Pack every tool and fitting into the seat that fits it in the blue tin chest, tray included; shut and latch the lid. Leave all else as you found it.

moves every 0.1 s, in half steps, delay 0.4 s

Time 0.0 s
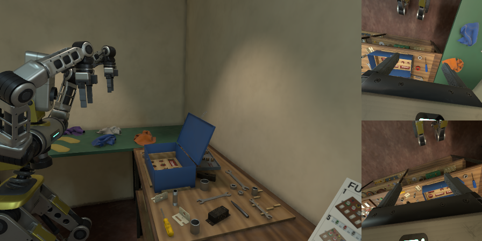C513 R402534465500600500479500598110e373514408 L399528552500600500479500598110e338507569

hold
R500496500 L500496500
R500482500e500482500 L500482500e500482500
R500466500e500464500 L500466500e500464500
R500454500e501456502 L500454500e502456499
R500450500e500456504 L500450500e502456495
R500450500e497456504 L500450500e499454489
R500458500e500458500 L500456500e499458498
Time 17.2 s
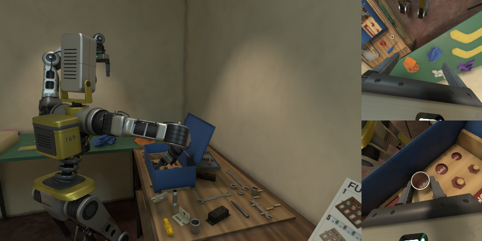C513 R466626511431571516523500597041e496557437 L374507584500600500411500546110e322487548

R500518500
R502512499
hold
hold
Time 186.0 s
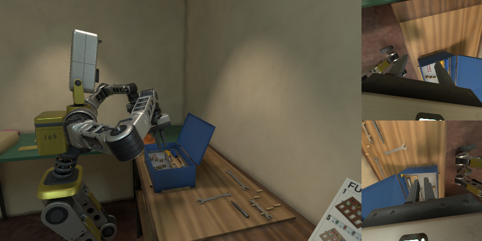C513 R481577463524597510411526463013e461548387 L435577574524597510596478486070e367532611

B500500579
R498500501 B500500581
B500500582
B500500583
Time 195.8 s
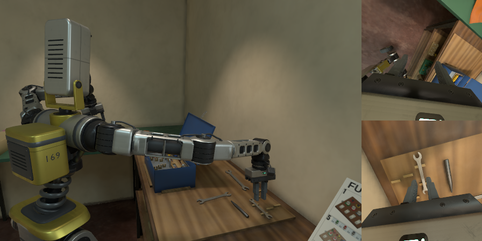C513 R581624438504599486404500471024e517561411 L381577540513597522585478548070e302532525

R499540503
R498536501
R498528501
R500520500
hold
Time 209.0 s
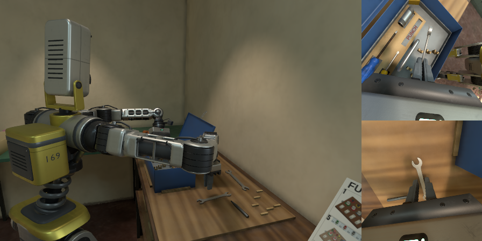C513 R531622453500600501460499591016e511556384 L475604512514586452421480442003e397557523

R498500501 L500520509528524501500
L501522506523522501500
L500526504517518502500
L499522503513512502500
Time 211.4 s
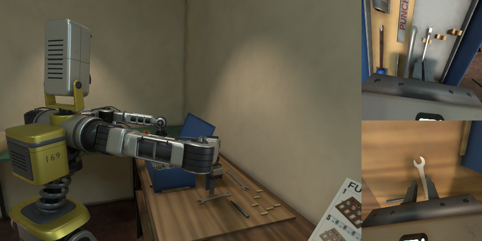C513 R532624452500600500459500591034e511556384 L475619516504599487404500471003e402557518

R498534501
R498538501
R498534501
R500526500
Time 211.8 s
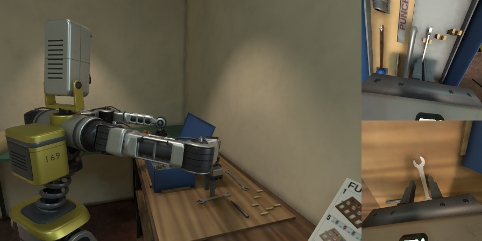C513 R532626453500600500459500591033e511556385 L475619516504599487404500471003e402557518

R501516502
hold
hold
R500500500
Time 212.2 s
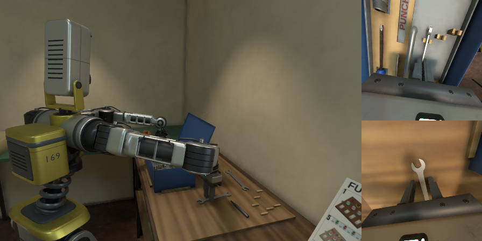C513 R531633453500600500459500591033e512558386 L475619516504599487404500471003e402557518

hold
R500500500500500500467 L500502500500500500510
hold
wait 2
R500484500 L500488500499502498500
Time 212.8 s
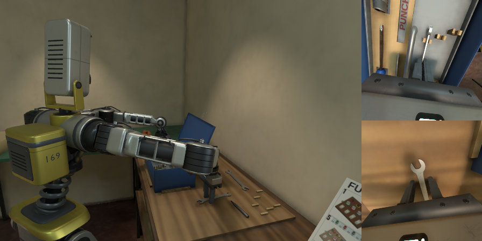C513 R532635453500600500459500591033e512558387 L475619516504599487404500471003e402557518

R500458500 L502466499499506494500
R500428500 L504448495495510487500
R499406498 L504442491493514479500
R500396500 L505442488493518474500e460472535
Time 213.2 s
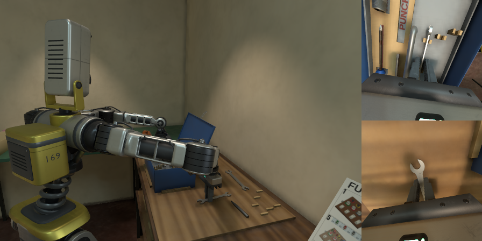C513 R532635453500600500459500591012e512558387 L475619516504599487404500471013e402557518

R500392500 L507442483493520474500
R500394500499498503500 L506444477493520474500
R498396501500496504500 L506448472494518472500
R495400503503488510500 L506450468494518472500
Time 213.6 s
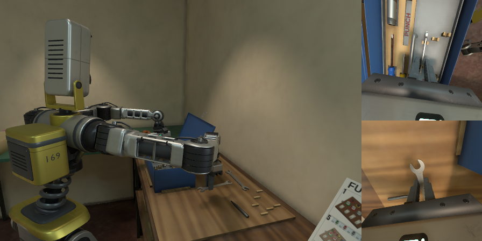C513 R532618453500600501459499591012e511556384 L476608514515597483403511479013e397553523

R488406502505480518500e507488521 L507452462497518472500
R478414505506474524500e508484523 L507456458497518472500e487494509
R467418506508474523500 L505460454498518471500e478504514
R452426507510474524500 L504462452500516470500
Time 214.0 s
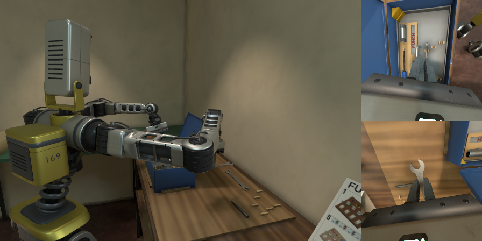C513 R531594453498600501457498590012e511554384 L478596509532591475405531492013e389549529

R433440510510474524500e501480506 L505464450500514470500e488504504
R421456513512474523500e499480498 L507470449500514470500e488510507
R413474515515474524500 L505474450500514470500
R410494518515476524500 L502480461499510478500
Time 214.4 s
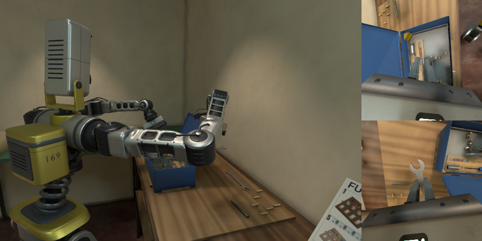C513 R525575454480598505442484580012e513551389 L479586500547582469414551505013e384548533

R411508524518476525500 L501490481500506491500
R416522533518476525500
R427534541518476525500 L500502500500500500500
R440546550519478524500
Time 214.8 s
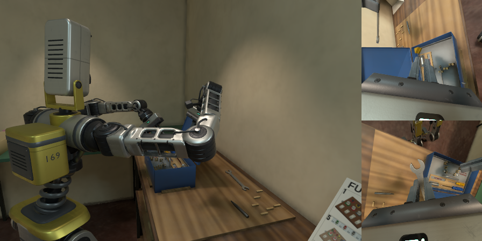C513 R507567457462592508431466564012e513548390 L480580489560571464428568513013e381550534

R453554557523480522500
R465556554523482522500
R477556551521484518500e506506528
R487542539515488512500
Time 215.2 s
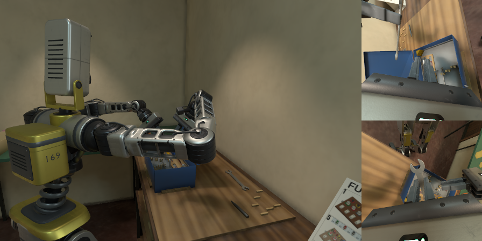C513 R490572464444582511429446545012e513550390 L480579487562570463430570514013e380550535

R496520518507496505500 L500500500
hold
hold
hold
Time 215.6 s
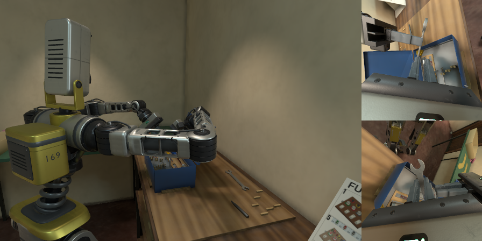C513 R483584476430570514434429525012e515552397 L480579487562570463430570514013e380550535

L511510494500500500509
L520522487
L526526484500502500500
L523524488
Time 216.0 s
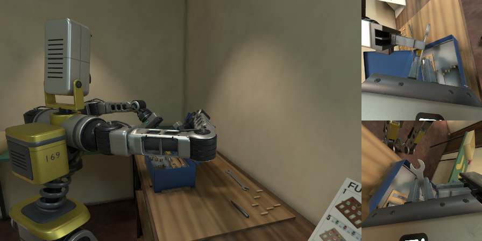C513 R483585477430570515434429525012e515552397 L480579487561570463430570514013e380550535

L517522489
L513516491
hold
hold
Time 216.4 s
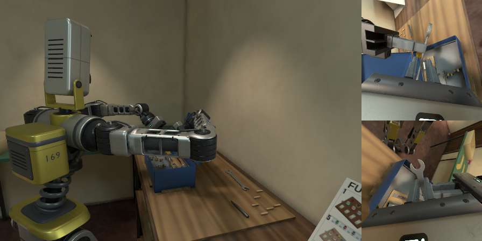C513 R483585477430570515434429525012e515552397 L485584485561570462430570515022e384552533

L500500500
hold
L500500500502500499478
hold
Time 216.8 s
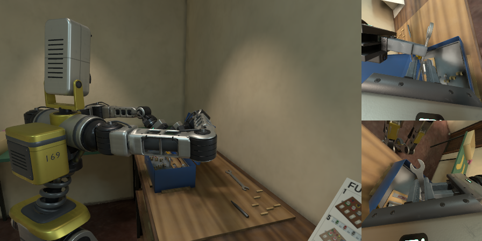C513 R483585477430570515434429525012e515552397 L487586483561570462430570515022e387554531

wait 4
R500500500500498500520
hold
hold
hold
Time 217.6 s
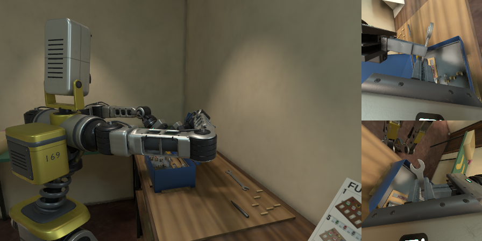C513 R483585477430570515434429524012e515552397 L487586483562570463430570515004e387554531

R508492498497504499500
R524480494492510498500
R537476489485516497500
R542480485479520495500
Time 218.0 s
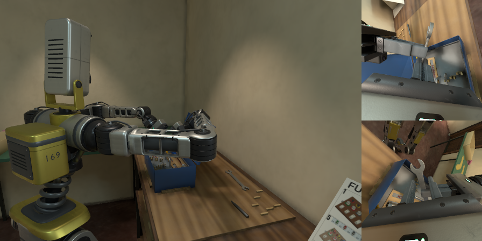C513 R483585477430570514434429524032e515552397 L487586483561570463430570515004e387554531

R543488484477524494500 L496506509499496507500
R544494481474526493500 L485520524497490520500
R545500478474528493500 L480528535497486529500
R545508478476528493500 L478532539498484535500
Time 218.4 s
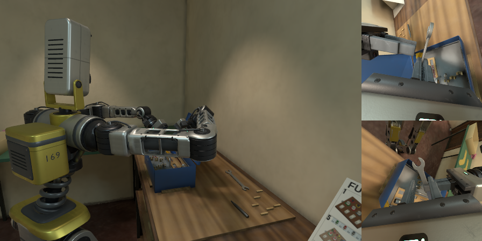C513 R489581475433572515435432536032e515551396 L487586483561570463430570515004e387554531

R542512478477528494500 L476534540500482534500
R541514476477528494500 L476534540502482533500
R542516478477528492500 L476532540502480533500
R540518477479528491500 L475532538503480532500
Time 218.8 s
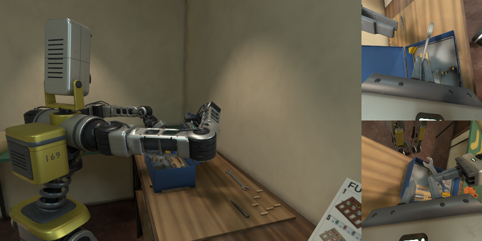C513 R499580471439578513442445560032e515551395 L484591489552578466419558508004e387553531

R540520477480528492500 L476532540505480531500
R538522478478530493500 L478534539505480531500
R538524478480530492500 L478534539507478530500
R537524476482530491500 L478536535507478530500
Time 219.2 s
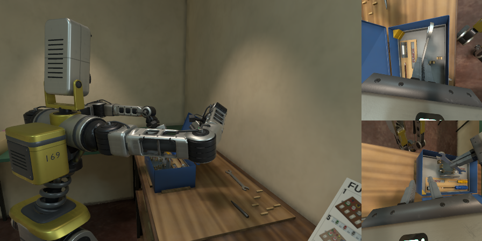C513 R508584466446583512455460580032e514551393 L478599498535590473406535495004e389550530

R537524476482530491500 L479538529508480528500
R537526476482532491500 L486542521507484521500
R539526475482532491500 L493532513505490513500
R537524476485532492500 L496514505503496505500
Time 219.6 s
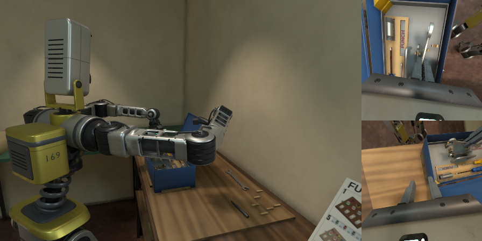C513 R517589460453588510474475593032e513551390 L473606506516597481403513481004e392549527

R536522479485532492500
R538522478485532492500
R539524475485532490500
R539524475485534490500
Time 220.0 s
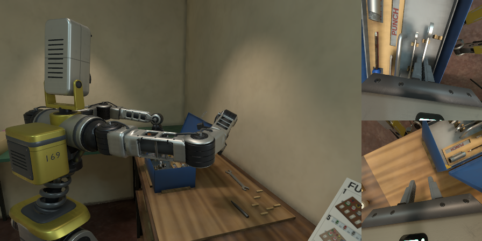C513 R526595454462592508499491600032e512552387 L471614510504599486404500471004e397552523

R537524476488534490500
R536524479488534490500
R538524478488534490500
R537524476490534489500
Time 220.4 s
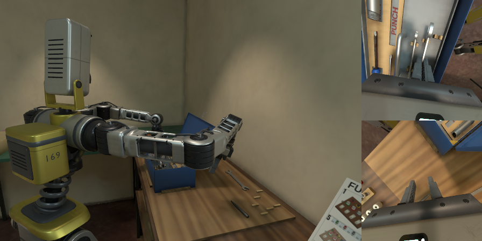C513 R533599450469595506521500598032e512553386 L470614510504599487404500471004e397551523

R537524476490534489500
R537524476491534491500
R538524478493534490500
R538524478492534489500
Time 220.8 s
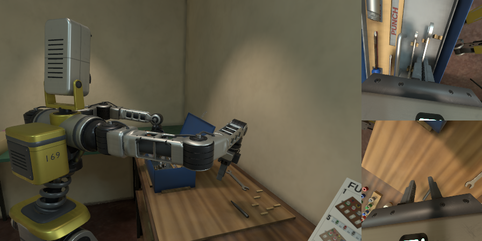C513 R542605445477597505546506588032e511553384 L470614510504599487404500471004e397551523

R535524477492534489500
R535526477494534489500
R536528479496534488500
R534530480496534488500
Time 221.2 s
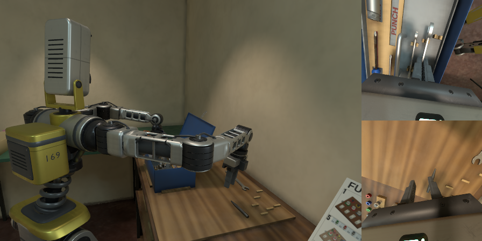C513 R551611439487599503571508570032e511554383 L470614510504599487404500471004e397551523

R529534482497532490500
R520538487497528490500
R512532493499518494500
R505516497499508498500
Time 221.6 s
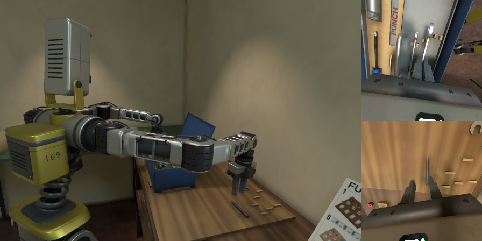C513 R558616435494600501585504552032e510554383 L470614510504599487404500471004e397551523

R502504499499502498500
hold
hold
L502500499
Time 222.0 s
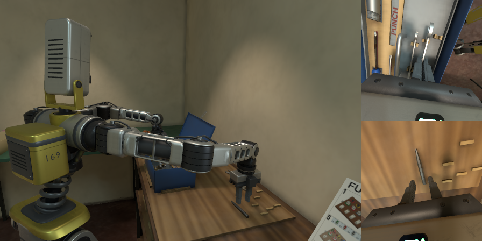C513 R562623432500600500593500536032e511555383 L470614510504599487404500471004e397551523

L502502499
L500506500
L500510500
L500514500
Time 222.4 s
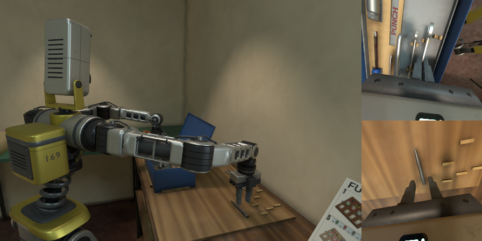C513 R562623432500600500594500535032e511555383 L470614510504599487404500471004e397551523

L500514500
L500514500
L500512500
L500508500
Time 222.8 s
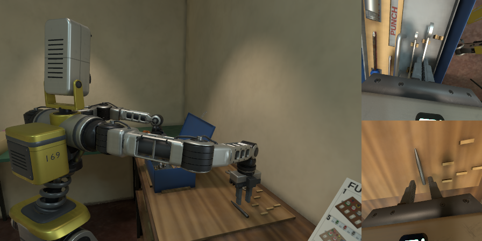C513 R562623432500600500593500536032e511555383 L471616510504599487404500471004e397552523

hold
R500500500
hold
R500502500
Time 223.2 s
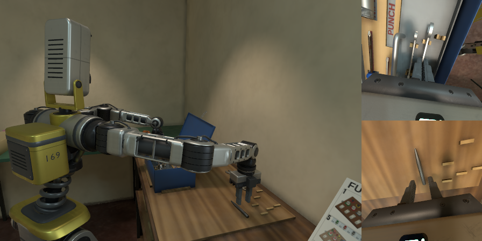C513 R562623432500600500593500536032e511555383 L471618510504599487404500471004e397554523

R503516496500498500500
R504530495
R504538495500498500500
R503538496
R502530499
R500520500
R500510500
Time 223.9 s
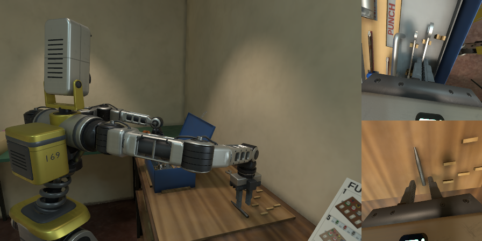C513 R563628431500600500593500537032e511555384 L471618510504599487404500471004e397554523

hold
hold
R501500502500500500467 L500502500500500500510
L500502500500500500509
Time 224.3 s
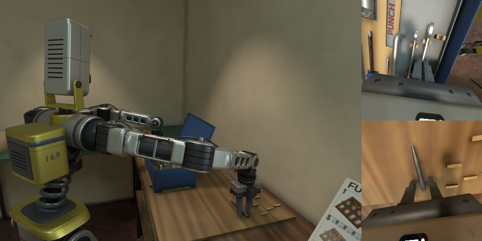C513 R563633431500600500593500537032e511556385 L471618510504599487404500471004e397554523

hold
hold
R498496501 L500496500
R496476500 L498472501502504499500
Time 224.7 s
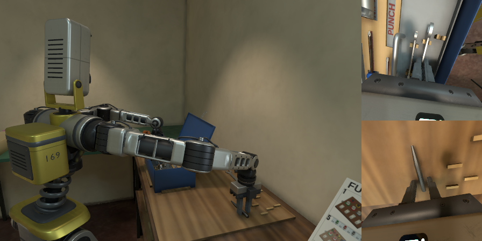C513 R563634431500600500593500537012e512556386 L471619510504599487404500471013e397554523

R490450503 L493446504504508498500
R473432514500502500500 L473428510507514496500
R455426526 L452422516510518497500
R442428535500502500500 L432428525512522496500
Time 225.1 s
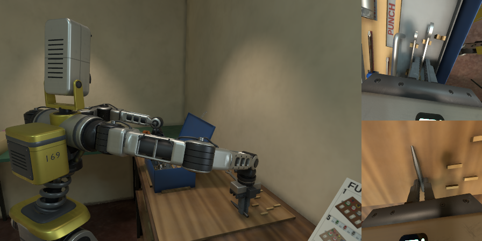C513 R563633431500600500593500537012e511556385 L471618510504599487404500471013e397554523

R435434539 L417444528512522496500
R431438541501502502500 L409458530510522497500
R430442544501502502500 L405466530511524499500
R428448547498502501500 L403472531511524499500
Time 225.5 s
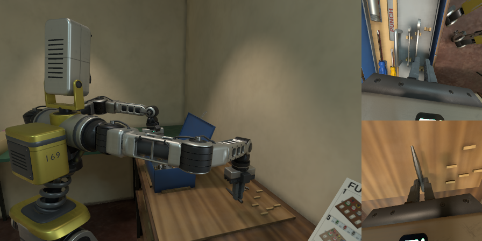C513 R555618435501600500593499536012e509554381 L463602513506600493402504483013e391545527

R428452552498502501500 L401476532511522499500
R428456556501502502500 L402476534512522501500e399482515
R430462560501502502500 L401476532512522501500e400486508
R431468566 L401476532512522501500e394492502
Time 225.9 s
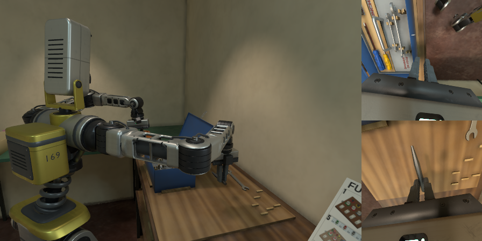C513 R540605444501600500594499535012e508553379 L443593519508600500400508501013e372537537

R433476570500502500500e521490561 L402478534512524501500e395496494
R436484575e519488569 L402478534513524502500
R437490578501502502500 L401476532513522502500
R441502581 L401476532513522502500
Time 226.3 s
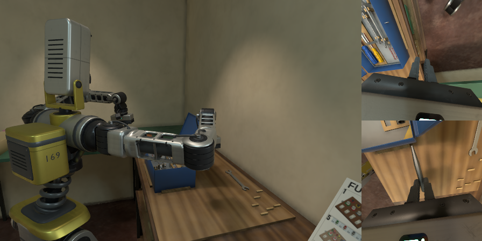C513 R525596457500600500594500533012e512553386 L421587526510599508402508519013e349534540

R443512580500502500500 L404476533513522502500
R448532573500502500500 L411478529511520503500
R455552565503502501500 L423482525511516503500
R467572549503502501500 L456488514506510503500
